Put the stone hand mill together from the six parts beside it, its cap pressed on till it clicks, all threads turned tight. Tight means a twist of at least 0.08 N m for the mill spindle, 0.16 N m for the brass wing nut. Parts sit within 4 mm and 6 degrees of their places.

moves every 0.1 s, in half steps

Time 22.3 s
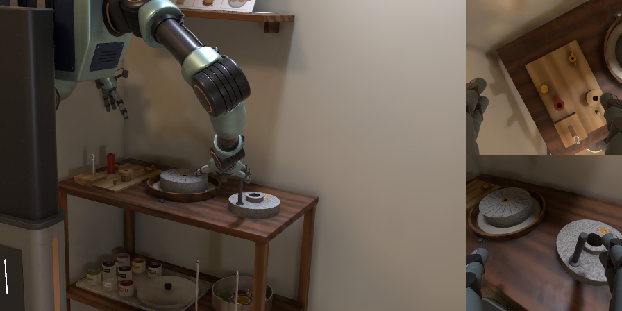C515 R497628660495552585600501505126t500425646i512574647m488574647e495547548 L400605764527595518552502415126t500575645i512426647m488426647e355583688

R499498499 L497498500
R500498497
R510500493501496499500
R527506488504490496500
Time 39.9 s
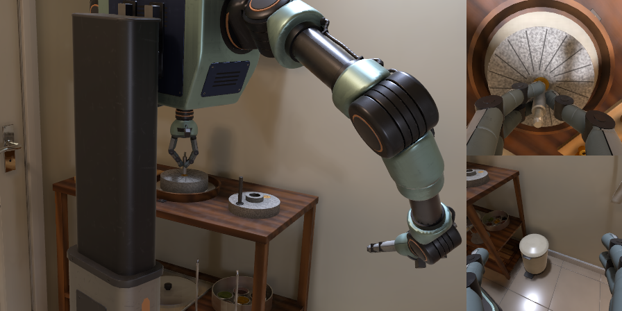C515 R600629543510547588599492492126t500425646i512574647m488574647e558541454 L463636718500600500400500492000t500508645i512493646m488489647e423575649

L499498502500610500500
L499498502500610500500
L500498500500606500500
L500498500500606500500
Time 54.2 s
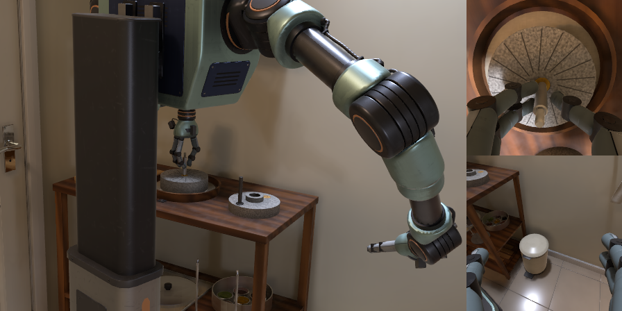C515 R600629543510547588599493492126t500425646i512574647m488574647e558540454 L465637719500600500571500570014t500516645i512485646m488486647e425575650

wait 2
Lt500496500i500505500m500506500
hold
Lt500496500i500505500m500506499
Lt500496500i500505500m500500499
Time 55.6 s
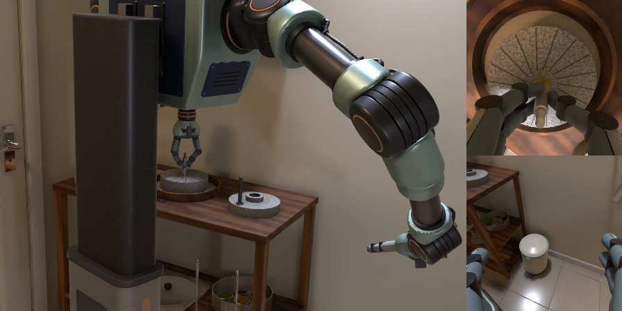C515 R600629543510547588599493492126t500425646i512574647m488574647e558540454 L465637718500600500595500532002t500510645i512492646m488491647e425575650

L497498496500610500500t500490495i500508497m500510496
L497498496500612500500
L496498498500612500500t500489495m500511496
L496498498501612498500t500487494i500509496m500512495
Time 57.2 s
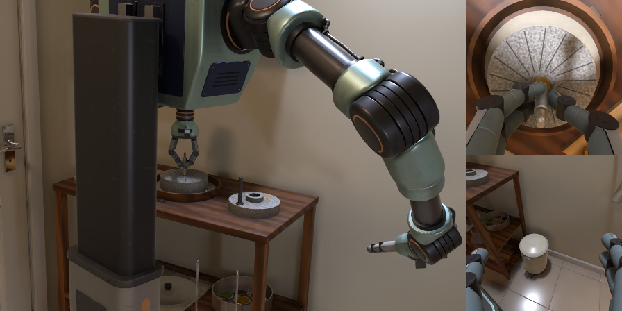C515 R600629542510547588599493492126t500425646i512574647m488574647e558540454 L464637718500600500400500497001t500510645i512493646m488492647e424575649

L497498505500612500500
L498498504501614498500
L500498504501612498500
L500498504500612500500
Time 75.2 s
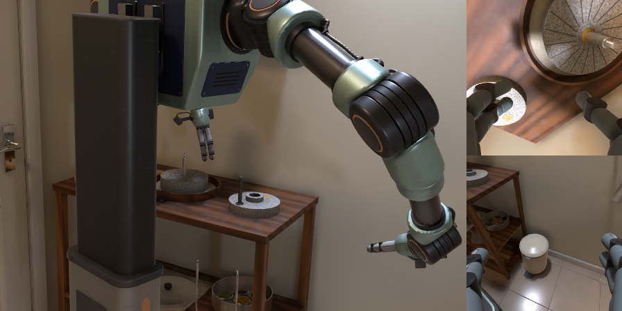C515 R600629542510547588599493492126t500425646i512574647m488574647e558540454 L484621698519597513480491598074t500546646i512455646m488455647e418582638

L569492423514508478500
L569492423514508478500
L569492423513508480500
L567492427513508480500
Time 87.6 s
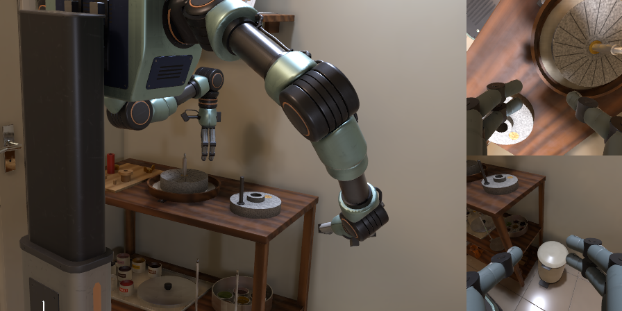C515 R570629565504547588600493499050t500466645i512533647m488533647e535540475 L483622698500600500480500598051t500535645i512467647m488467647e433580638

L503502499494482501500
L504508500487464501500
L511514502483444501500
L516518501479430503500
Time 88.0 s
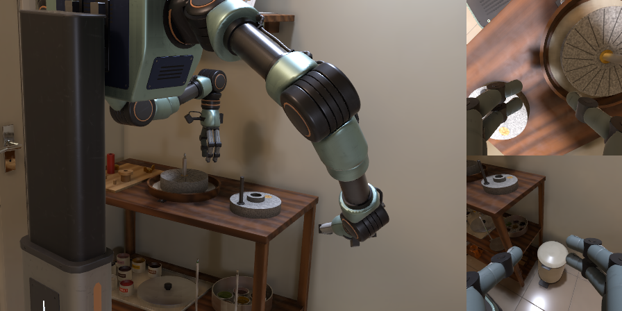C515 R570629565504547588600493499050t500466645i512533647m488533647e535540475 L484623697499600494463505593051t500535645i512467647m488467647e434577643

L521518501476424504500
L522518500476420504500
L519518500477420502500
L517518499477422502500
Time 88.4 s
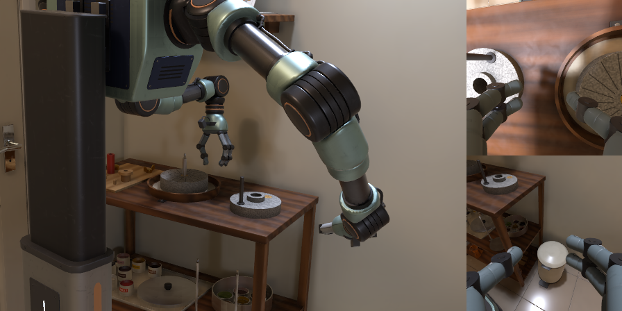C515 R570629565504547588600493499050t500466645i512533647m488533647e535540475 L490628697506597475414518548051t500535645i512467647m488467647e435572651

L515520498475420503500
L517520499475420503500
L517520499476418504500
L518520497476420504500
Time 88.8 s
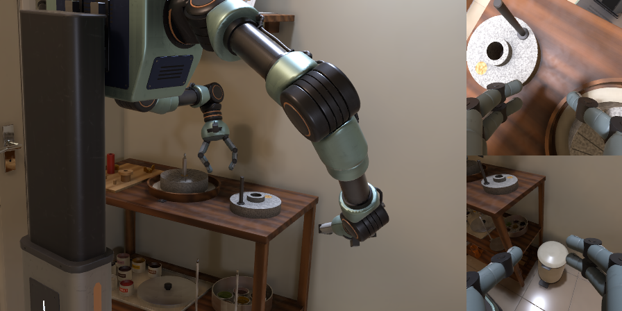C515 R570629565504547588600493499050t500466645i512533647m488533647e535540475 L495632697520592466402519494051t500535645i512467647m488467647e433570655

L518520495476422501500
L518518497477420502500
L515518498476424504500
L514518497479432503500
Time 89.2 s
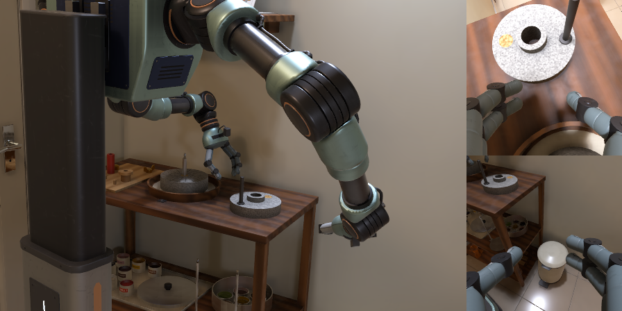C515 R570629565504547588600493499050t500466645i512533647m488533647e535540475 L500638696540586468428508432051t500535645i512467647m488467647e429574653

L511514498485446502500
L508508495488464500500
L502502497493482500500
hold
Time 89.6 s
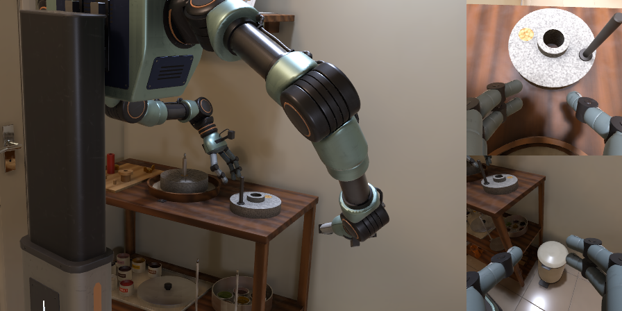C515 R570629565504547588600493499050t500466645i512533647m488533647e535540475 L503640696547584473451500413051t500535645i512467647m488467647e427577650

hold
hold
R498498499
R507500500500504496500
R525504502499510490500
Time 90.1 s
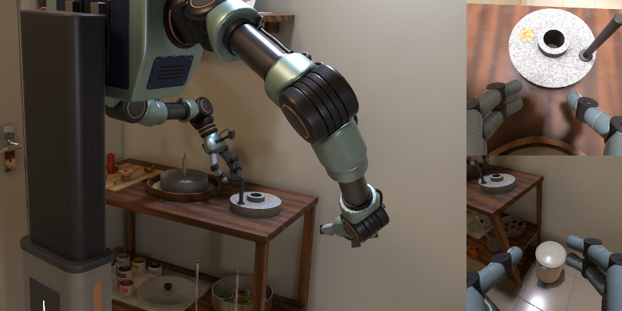C515 R572630566507547588599490497050t500466645i512533647m488533647e534541475 L503640696547584473450499413051t500535645i512467647m488467647e427577650

R544508502499514483500
R559512500496520476500
R572518498494526472500
R578526497491532473500
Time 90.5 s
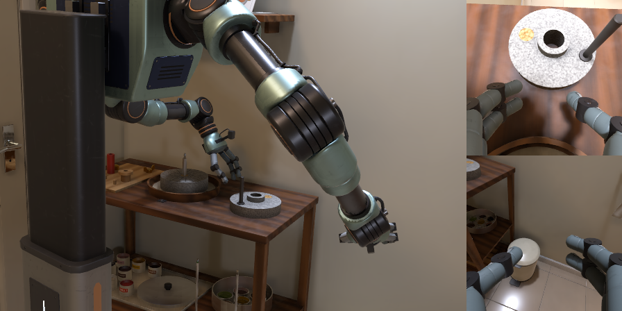C515 R584633566526547585596475485050t500466645i512533647m488533647e530549476 L503640696547584473450499413051t500535645i512467647m488467647e427577650

R578534497488534474500
R573540501486536477500
R564550507483536482500
R549558517480532490500
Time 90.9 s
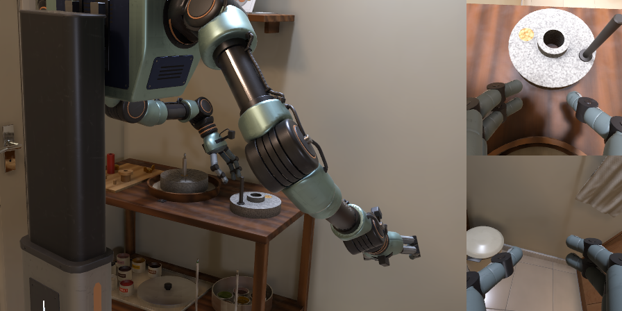C515 R602642565554548570583458465050t500466645i512533647m488533647e523565484 L503640696547584473450500413051t500535645i512467647m488467647e427577650

R531566529478528498500
R512568545478524505500
R494566562481516512500
R478560576483508515500
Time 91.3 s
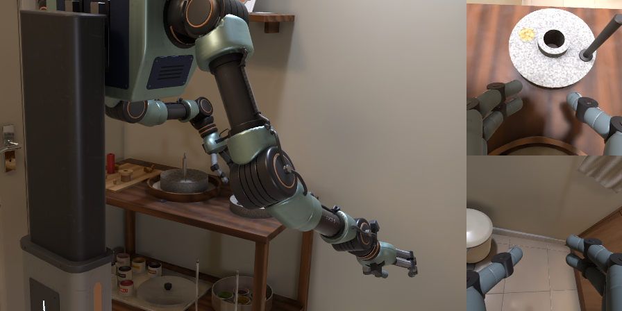C515 R606657574563559551578454458050t500466645i512533647m488533647e517581501 L503640696547584473450500413051t500535645i512467647m488467647e427577650

R465554589484502518500
R458542592487496518500
R456530588489492517500
R458520578492492516500
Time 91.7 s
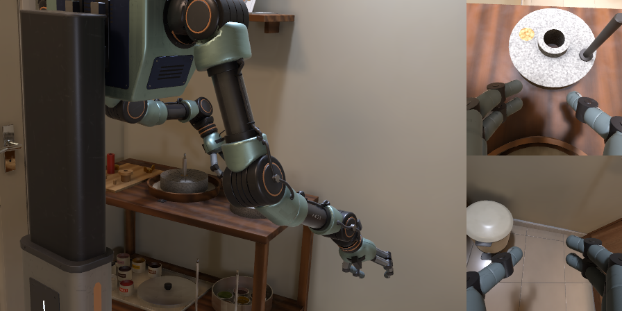C515 R596669596552572545585461464050t500466645i512533647m488533647e514589521 L503640696547584473450499413051t500535645i512467647m488467647e427577650

R466510561497492512500 L498498499
R475504543497494508500
R487500520500496504500
R494500506
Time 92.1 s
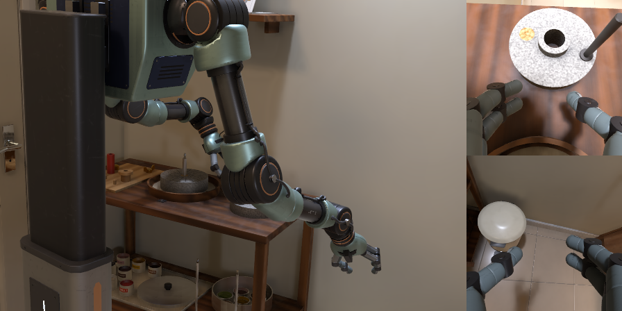C515 R592670604546576546588465468050t500466645i512533647m488533647e513590528 L503640696547584472450499413051t500535645i512467647m488467647e427577650

R498498499500500500500
hold
hold
hold
R496498507499498502500
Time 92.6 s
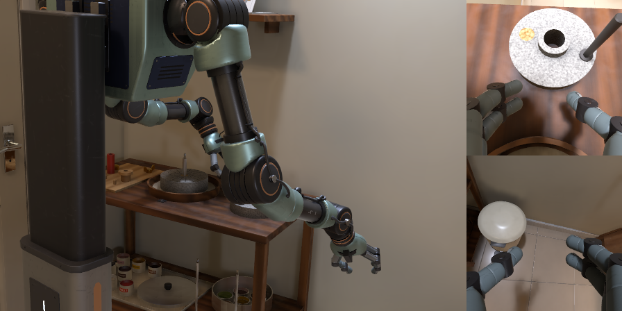C515 R592670605546576546588465468050t500466645i512533647m488533647e513590528 L503640696547584472450499413051t500535645i512467647m488467647e427577650

R489500521494494506500
R478502543489488510500
R466500564489480514500
R454492584487470518500
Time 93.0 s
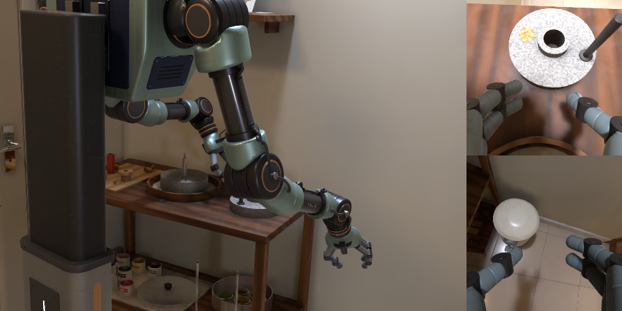C515 R587671613537582545593470479050t500466645i512533647m488533647e514590536 L503640696547584473450500413051t500535645i512467647m488467647e427577650

R442482598487462520500
R425468614489454524500
R415452619491448525500
R409438613495442523500
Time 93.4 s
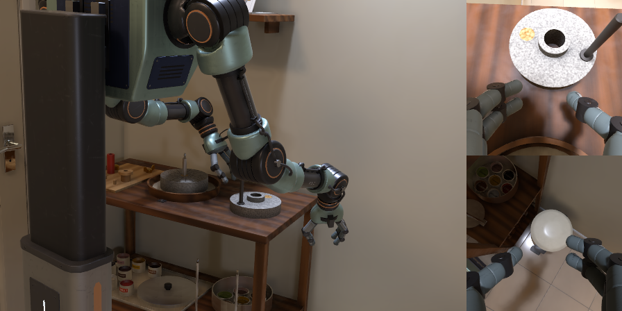C515 R569664641503589545598488519050t500466645i512533647m488533647e516587555 L503640696547584473450499413051t500535645i512467647m488467647e427577650

R405424608500438522500
R411420592504442519500
R417418578508446517500
R430426558508452514500
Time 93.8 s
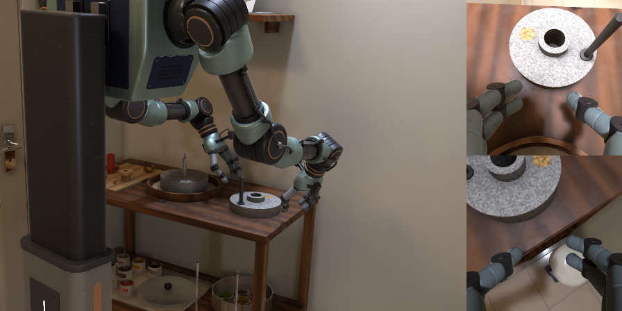C515 R552649658475587543585498553050t500466645i512533647m488533647e518580572 L503640696547584472450499413051t500535645i512467647m488467647e427577650

R445442541505464510500
R466462524503478507500
R485484505502490504500
R496492500
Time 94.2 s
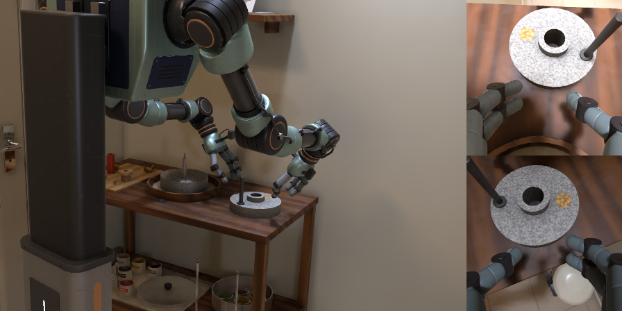C515 R543640665462584539573500569050t500466645i512533647m488533647e519576578 L502640696547584472450499413051t500535645i512467647m488467647e427577650

hold
hold
hold
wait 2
R498496496
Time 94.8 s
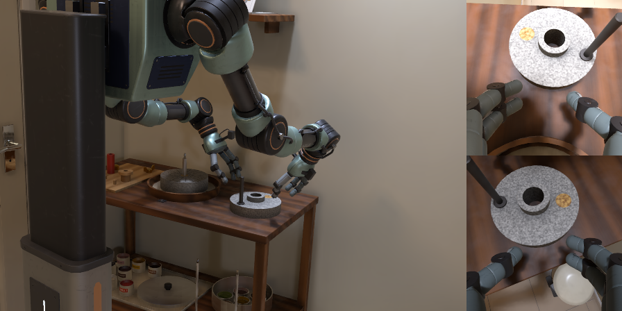C515 R543640665462584540573500569050t500466645i512533647m488533647e519576578 L502640696547584472450499413051t500535645i512467647m488467647e427577650

hold
hold
hold
R497512498 L502512494
R494530498 L505530492
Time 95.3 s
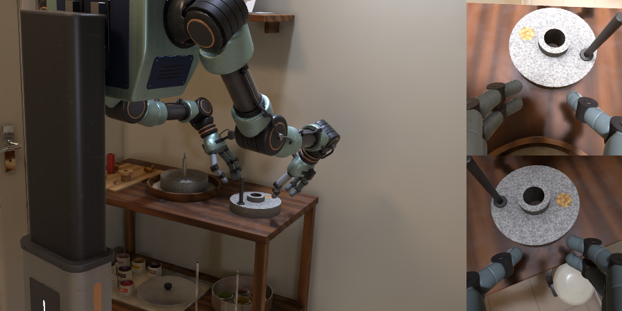C515 R543641664462584540573500569050t500466645i512533647m488533647e519576578 L503641696547584472450499413051t500535645i512467647m488467647e427577650

R493546500 L507546493
R494554501 L506554494502498501500
R497548501 L502550494
R497536498 L500536496
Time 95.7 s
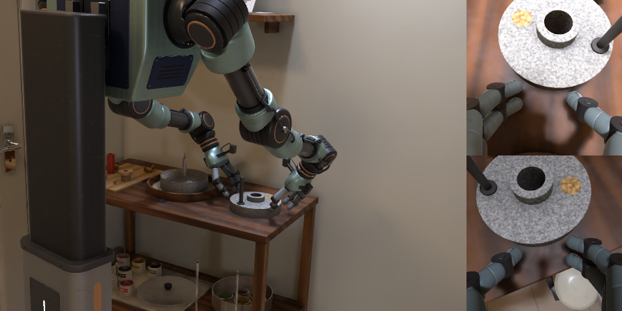C515 R542653665462584539573501569050t500466645i512533647m488533647e521572582 L504653695547584473451499413051t500535645i512467647m488467647e431574652

R498516496 L499516497501500498500
hold
R498496496
hold
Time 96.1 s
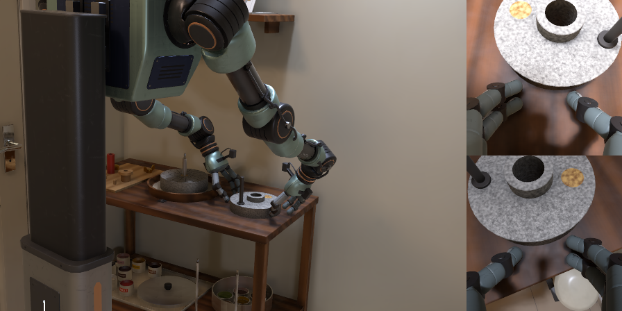C515 R542655665462584540573500569050t500466645i512533647m488533647e523570583 L504655695548584473451500413051t500535645i512467647m488467647e432572653

hold
hold
hold
L500496496
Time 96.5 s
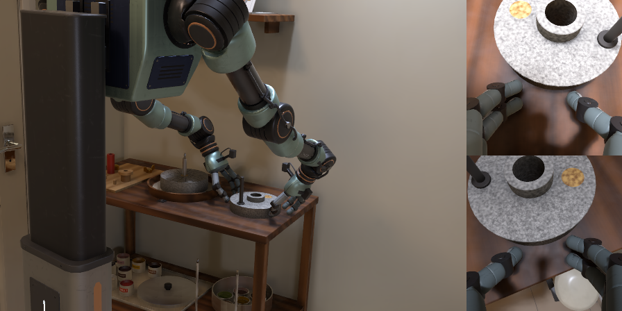C515 R542655665462584540573500569050t500466645i512533647m488533647e523570583 L504655695548584473451500413051t500535645i512467647m488467647e432572653

R498494496
L498496496
hold
hold
R496496500 L500496496
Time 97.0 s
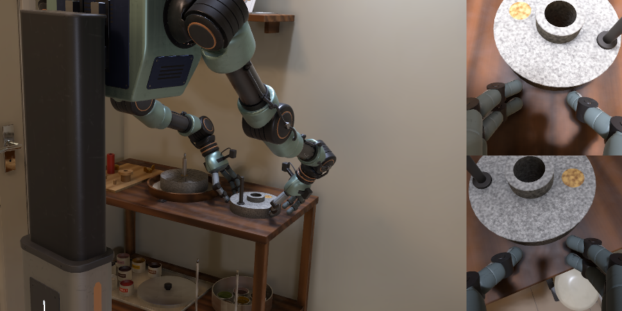C515 R542655665462584540573500569050t500466645i512533647m488533647e522571583 L504655695548584473451500413051t500535645i512467647m488467647e432572653

R491496504 L505496492
R487496506 L509496489
R485496505 L508496488
R486496503 L508496488
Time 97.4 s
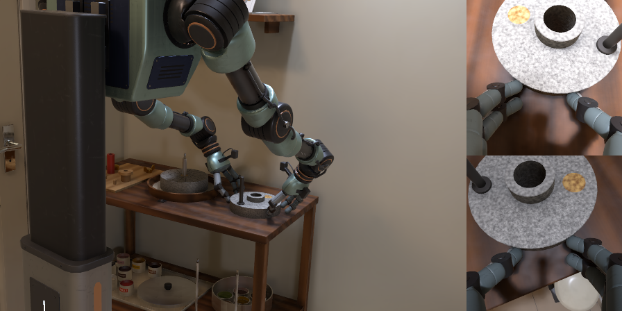C515 R541655666463584539573500569049t500466645i512533647m488533647e522570584 L506655694547584473451500413050t500534645i512467647m488467647e432572652

R483496508 L511496486t500500501
R478496512 L518496483t500500501
R474496514t500499501i500499500 L522498481
R471496520 L527498477
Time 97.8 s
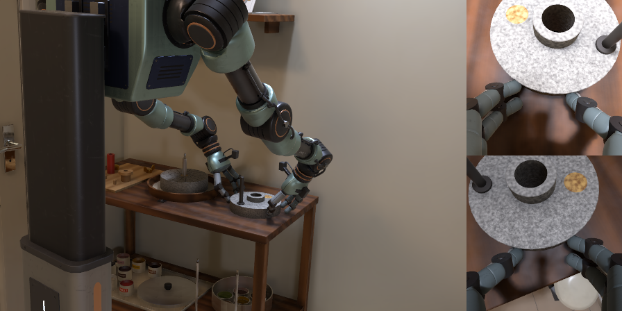C515 R540655666464585538573500569049t500467645i512534646m488533647e522570584 L506655693546585474451500413050t500533645i512466646m488467647e433572652

R467496522 L530498474t500501501i500502500
R465496525t500498501i500498500 L533498474
R463496524 L534498472
R462494526t500498502i500497501 L535496470t500502502i500503501
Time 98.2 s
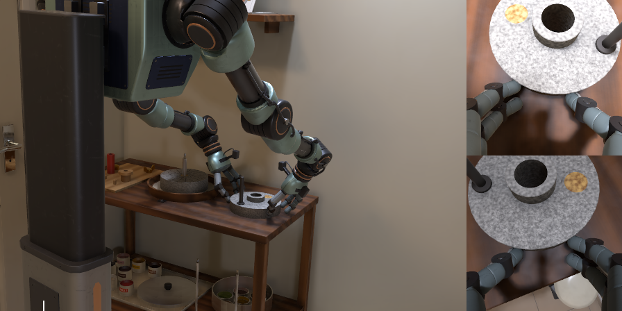C515 R540655666464585537572500569050t500467645i512535646m488533647e522569585 L506655693545585474450500413050t500533645i512465646m488467647e434572652

R462490526 L535492470i500504501
R461488525i500496501 L535488470
R460484526 L536484469
R461478525t500497501i500495500 L536480469t500503501i500505500
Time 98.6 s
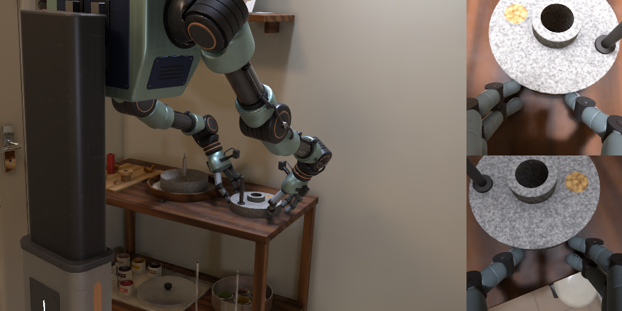C515 R541655666465586537572500569049t500468646i512535647m488533647e521571584 L506655694544586475450500413049t500532646i512464647m488467647e433573651

R459472524t500496501 L535474468
R457468523t500495501i500493500 L534468465t500505501i500507499
R457466523i500492499 L534464465i500508499
R457466523t500494501 L534468465t500506501i500509499
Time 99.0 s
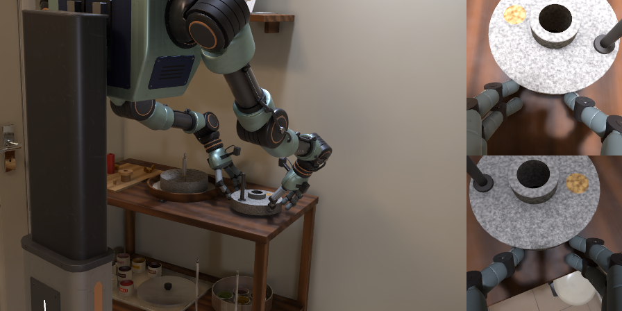C515 R541652667465586537572500569049t500468646i512536648m488533647e519573582 L506652694544586475450500413050t500532646i512463648m488467647e432575649

R459468524i500491499 L535470468i500510499
R460474526i500490498 L536474469t500506501i500510498
R460480526t500494500 Li500510498
Ri500490498 Lt500506501i500511498
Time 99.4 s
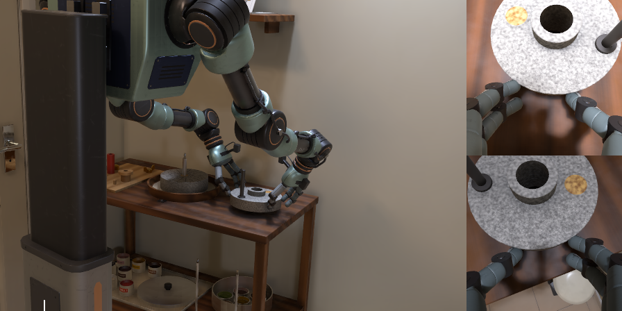C515 R541650666465586536572500570051t500465646i512535647m488533647e518574582 L506650693544586475450500414051t500534646i512465647m488467647e431576648

Ri500490498 Li500511498
Rt500498501i500494499m500499500 L535482468
Rt500504500i500495499m500497499 Li500510498
Rt500506499m500496499 Lt500503500i500510498
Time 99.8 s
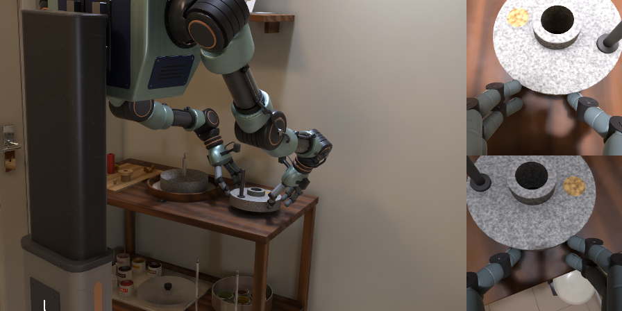C515 R540649666465586536572500570052t500464645i512535647m488533647e518574582 L506649693544586475450500414052t500536646i512466647m488467647e431576648

L536484469494498491500
R461484528507500507500t500504500 L536486466494500491500t500502501i500511498
R461482528507498507500 L536486466494502491500t500499500i500506499m500502499
R460482526507496507500 L534486465494504491500t500494499m500505499
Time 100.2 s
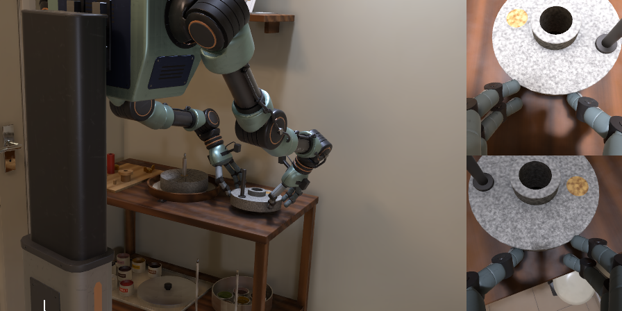C515 R540650666465586536571500570049t500468644i512539646m488529646e518573582 L506650694544586475450500413052t500535646i512464646m488467647e432575649

L534482465495506490500t500492498i500509499m500507499
R456482524i500490500 L534484465
hold
Li500514499m500501500
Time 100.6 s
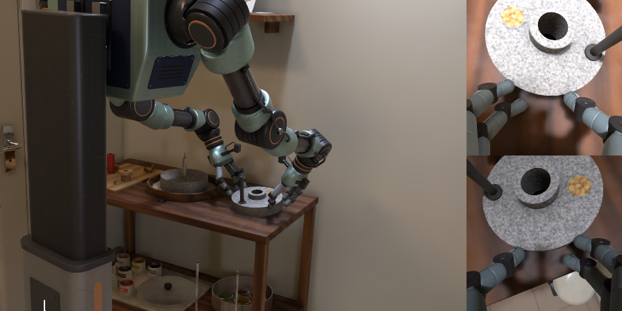C515 R540650667465586536572500570049t500469644i512542646m488529646e518574582 L506650693544586474450500413048t500531644i512458646m488473646e432575649

Lt500497500m500499500
Lt500498500i500514499m500498500
Li500513499
R460484522i500488499 L532484468t500499500m500498500
R464488520t500498501i500490500m500503501 L528486471t500502501i500510500m500496501
R469490516t500494501i500493500m500506501 L525490476t500505501i500508500m500493501
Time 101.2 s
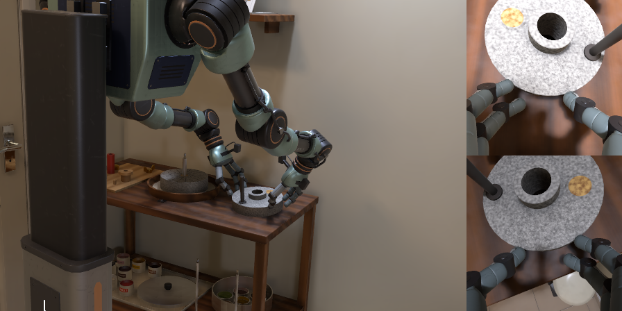C515 R540650667465586536572500570049t500470644i512542647m488530646e518573582 L507650693544586474450500413050t500531644i512457646m488471646e432575649

R472492511t500493501i500494500m500506501 L519494477t500506501i500507500m500493500
R477494507506494506500t500492501i500492500 L515496481t500507501i500509500m500495500
R491498499 L502498494t500506501i500505500
R508508488i500498500 L487508506t500503501i500501500
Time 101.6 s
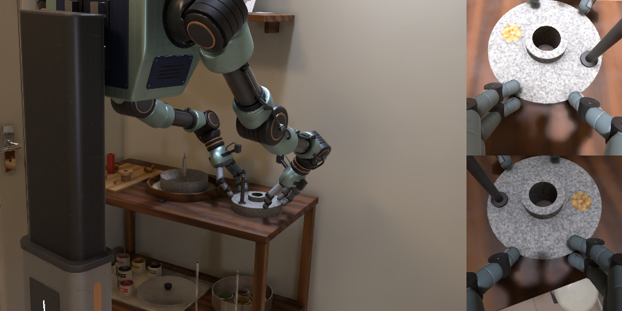C515 R538650668461584538570500571056t500462645i512536647m488536647e519572584 L508650691546584471448500415055t500537645i512464647m488464646e433573650

R510508492t500501500 L491508506
R505504496t500501500 L496506502t500499500
Ri500501500
Rt500502500
